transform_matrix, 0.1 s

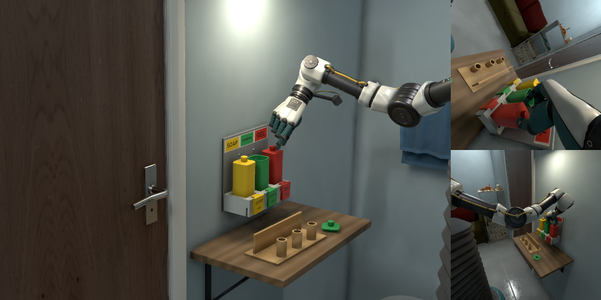R 534 -503 246, 34 -8 -94, 29 96 2, 20, tips 15 22 124, 15 71 125, 7 44 70, -10 41 61, -21 39 56. Base. Camera 523 1442 753, 9 -96 -26, -100 -9 1
matrix: -0.893 0.290 0.343 0.534 0.280 0.957 -0.080 -0.503 -0.352 0.024 -0.936 0.246; gripper: 0.020; thumb: 0.015 0.022 0.124; index: 0.015 0.071 0.125; middle: 0.007 0.044 0.070; ring: -0.010 0.041 0.061; little: -0.021 0.039 0.056
base: 0.000 0.000 0.000

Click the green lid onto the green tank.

matrix: -0.915 0.215 0.342 0.491 0.208 0.976 -0.058 -0.490 -0.346 0.018 -0.938 0.214; middle: 0.006 0.043 0.074; ring: -0.010 0.042 0.064; little: -0.021 0.039 0.057
